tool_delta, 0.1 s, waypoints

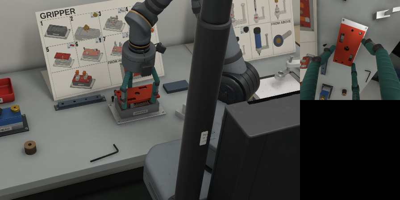R -5 878 1125, -3 100 8, 99 4 -14, 97. Base. Camera 951, 3 62 78, 100 -5 0

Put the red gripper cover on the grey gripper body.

R499500509500500501492 B500500500
